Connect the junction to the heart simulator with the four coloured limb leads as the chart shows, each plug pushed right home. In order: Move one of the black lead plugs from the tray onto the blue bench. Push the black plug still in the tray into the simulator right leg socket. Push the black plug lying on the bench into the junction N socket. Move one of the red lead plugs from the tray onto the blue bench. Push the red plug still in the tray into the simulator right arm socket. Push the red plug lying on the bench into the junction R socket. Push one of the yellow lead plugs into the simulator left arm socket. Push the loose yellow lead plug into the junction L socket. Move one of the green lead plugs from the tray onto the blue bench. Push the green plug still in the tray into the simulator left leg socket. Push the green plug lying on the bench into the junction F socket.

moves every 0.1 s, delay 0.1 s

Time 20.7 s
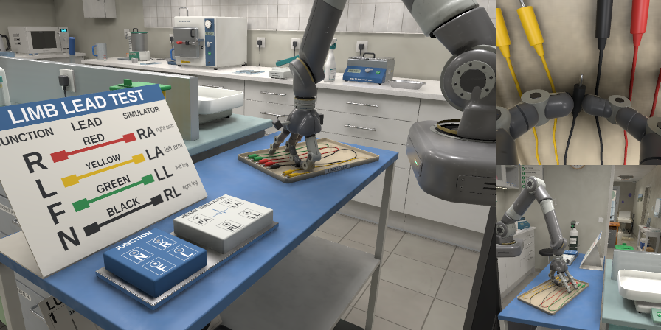C519 R540599540500600501456499590007t500483658i530624657m500514660r470625657e563448489

Rt500504498i500494505m500492496r500493506
Ri500492506r500493506
Ri500492506r500492506
Ri500492506r500492506
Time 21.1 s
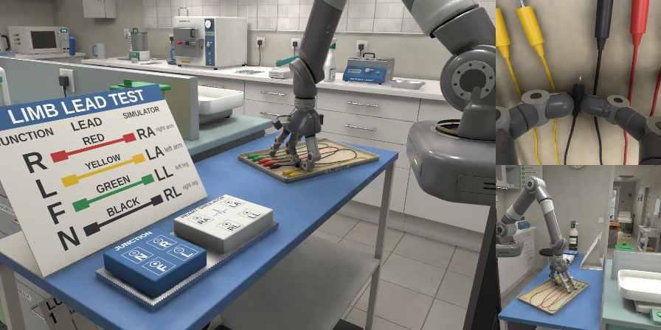C519 R540599540500600501456498590006t500483657i530619661m500512659r470621660e563448489

Ri500492505r500492506
R501502498t500505498i500492505m500493497r500492506
Ri500492505
Ri500492505r500492506
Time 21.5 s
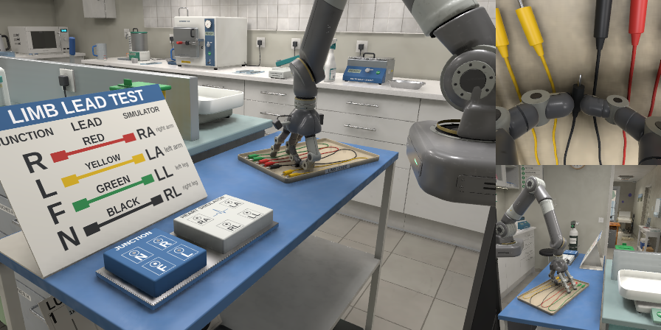C519 R540599541499600502456497590006t500483658i530614665m500512659r470618662e563448489

R501501498
R501495498
R501486498i500493505r500492505
R500477497498499500500i500493504r500492505
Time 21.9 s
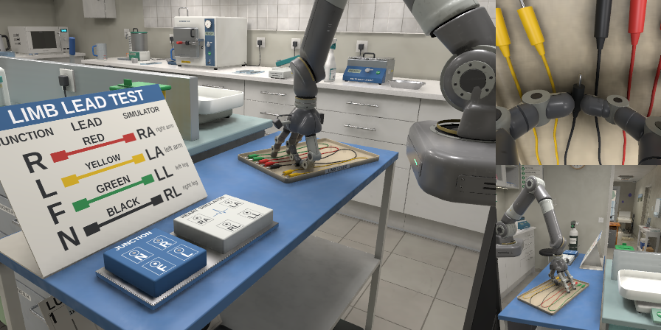C519 R540598540499600503456497590005t500484658i530609668m500512660r470614666e564447488

R497472494499498500500i500493504r500492505
R493479483499493499500i500493504r500492505
R488489470499488499500i500494503r500492505
R482498458500484500500i500494503
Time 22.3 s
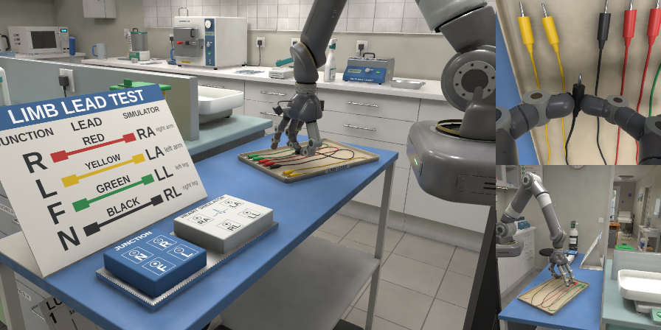C519 R539588536499600501451499587005t500484658i530600673m500512660r470604672e568441481

R479503450500480500500
R478504446500478500500
R477502446499479500500r500500499
R478501446499480500500
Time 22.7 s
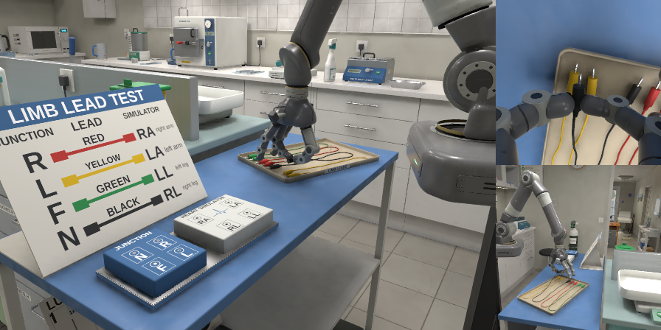C519 R530588515499600501428498569005t500484658i530595676m500512660r470598675e568438472

R479502447499482500500r500499500
R482507456500486500500r500497501
R487514467500490500500
R492520481499494500500
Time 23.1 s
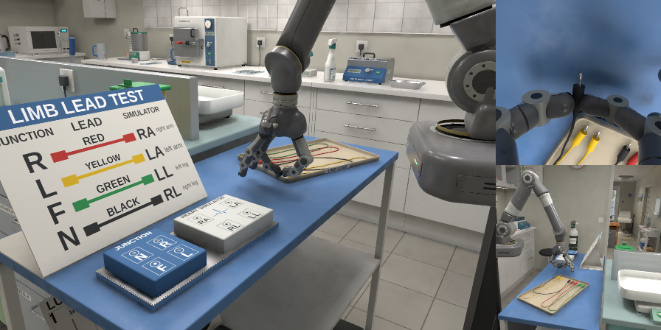C519 R521589493499600501412499548005t500484658i530595676m500512660r470597675e566437464

R497522493
R499518499
R500513500
hold
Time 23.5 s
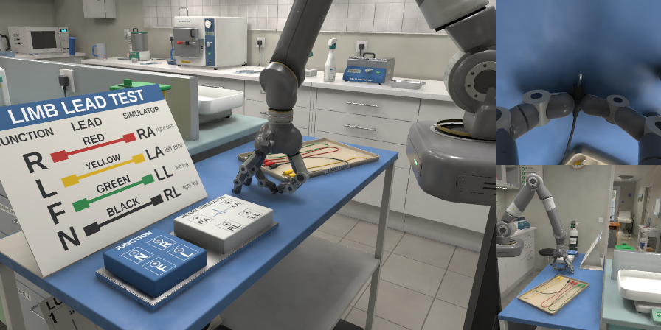C519 R519597488498600501410498543005t500484658i530595676m500512660r470596676e560440465

R500508501
R499507501498499496500
hold
Rt500504498i500499501m500494497
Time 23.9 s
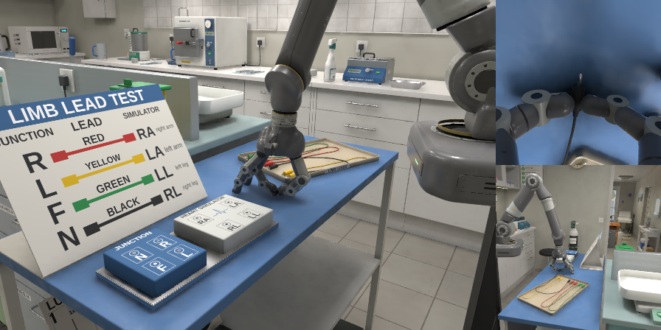C519 R519598488495600502410494543005t500484658i530596675m500512660r470597675e560440466

Rt500501499m500498499r500499500
Rt500499500i500500499m500501500r500501500
Rt500498500i500499500m500502500r500500501
Rt500496500i500499500m500503500r500500501
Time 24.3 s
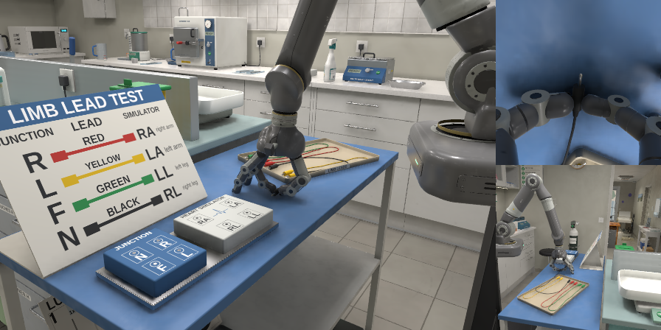C519 R519598488494600502410494542008t500483658i530596675m500513660r470598674e560440466

Rt500495500m500504500r500498501
Rt500488501i500510495m500512500r500511493
Rt500482502i500519490m500519501r500514492
Rt500482509i500520488m500525514r500519488
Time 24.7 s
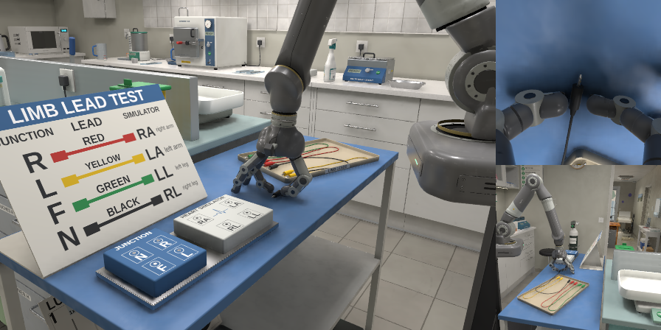C519 R519599488495600502410495542024t500475658i530602672m500522660r470604671e560440466

Rt500482515i500520485m500520516r500520484
Rt500483516i500514488m500514514r500516487
Rt500484512i500507495m500518511r500507494
Rt500483508m500521509r500500501
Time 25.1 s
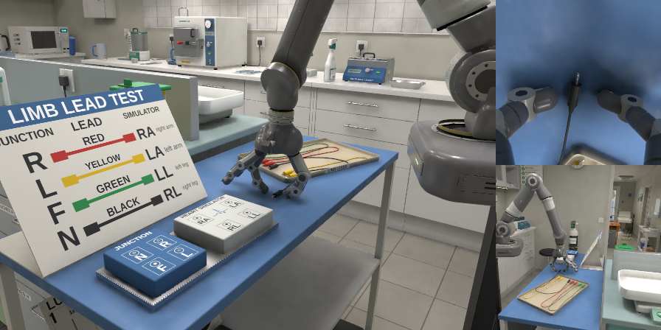C519 R519597488498600501409497542042t500466668i530625656m500531672r470627655e559440465

R502512500t500481506m500524507
Rt500483504m500528507
Rt500483501i500499501m500529505
Rt500482500m500529504r500501499
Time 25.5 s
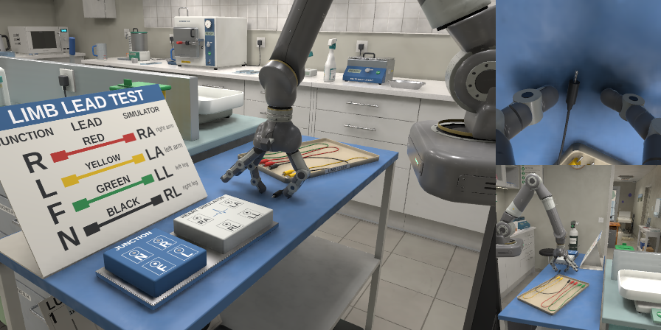C519 R518596488498600500409498542048t500464671i530625656m500536676r470623658e560440465

Rt500483501m500530504r500502498
Rt500486501m500531503
Rt500488502m500532503
Rt500488503m500534503
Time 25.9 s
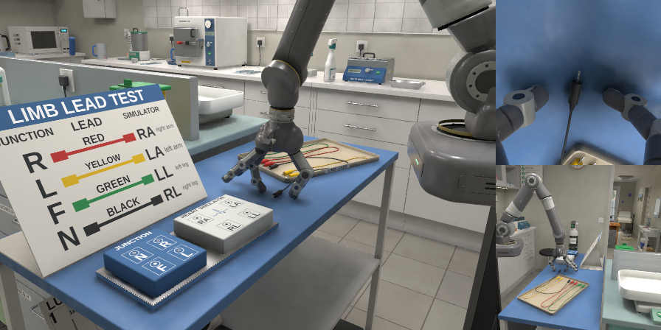C519 R519596488497600501409497542060t500455671i530625657m500538675r470623659e561440465

R500514501m500534502
R501513501t500490504m500533502
R501506501t500491504
R502498503t500492504
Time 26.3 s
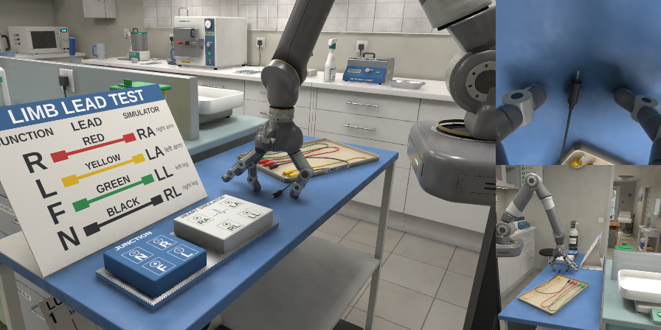C519 R519596488497600501409497542076t500452672i530625657m500551677r470623659e561440465

R503487511499497498500t500502501m500494500r500502498
R504476523500493499500t500511500i500497503m500475500r500499501
R506475539500487499500t500515498i500492506m500470499r500495504
R507480552499482499500t500502500i500500499m500501500r500503497
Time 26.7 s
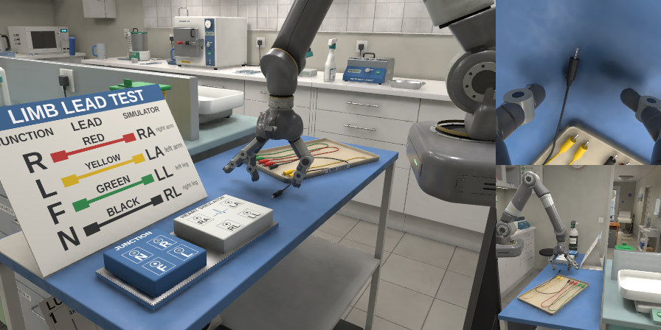C519 R520589495499600500406499535078t500453675i530623658m500554678r470621660e565437465

R507480558499480498500i500503497m500503500
R508477558500479498500t500495501m500499500
R507475553500480498500t500501500i500501500m500488499r500501500
R506476548501482498500t500499500i500501500m500498500r500501500
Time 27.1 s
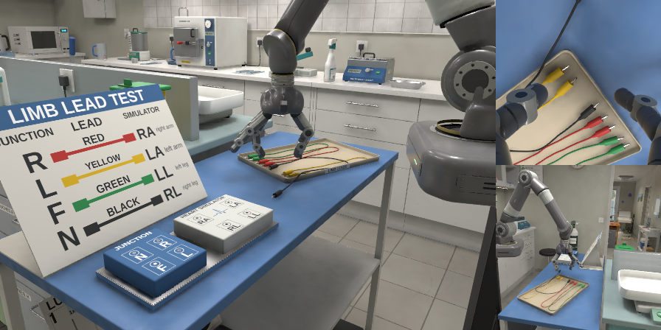C519 R523579520502600499400502504074t500453675i530624657m500550678r470625657e572437475

R505485539501486499500t500500499m500499500
R504495528500490499500t500499500m500500499
R503506517500495499500t500499500i500501499
R500513508501498500500
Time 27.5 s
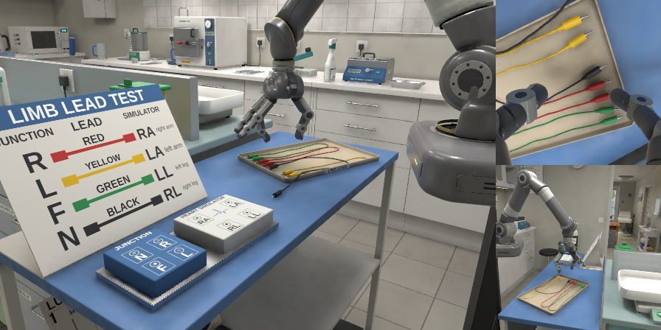C519 R526573536503600500401503484070t500453674i530623658m500546678r470624657e574438481

R500510501
hold
R500500500
hold
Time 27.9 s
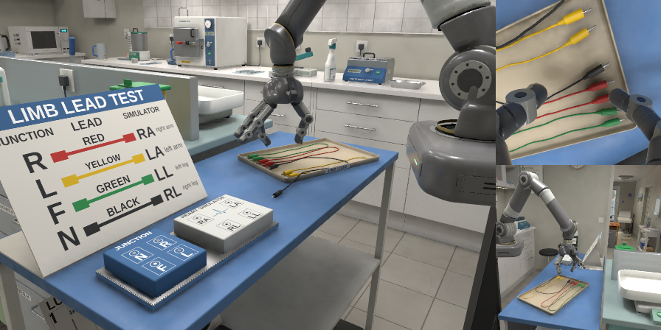C519 R526577537503600500401503483069t500453675i530623658m500545677r470625657e572440483

hold
hold
R500505500500496500500
R500511500500491500500
